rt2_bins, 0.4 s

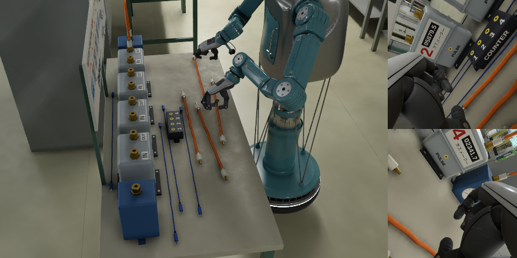R 381 -163 132, 4 -35 -94, 99 -14 9, 22, tips 17 22 106, 17 73 107, 6 44 74. L 407 254 135, 7 34 -94, -99 -6 -9, 15, tips 17 -26 106, 17 -68 108, 6 -43 74. Base. Camera 677 1658 1204, -10 -77 -63, -99 13 -1

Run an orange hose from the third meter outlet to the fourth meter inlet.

0 107 131 99 95 146 140 196 128 128 128 128 128 128 128 128 128 110 159 97 166 145 114 214 128 128 128 128 128 128 128 128 128 128 128 128
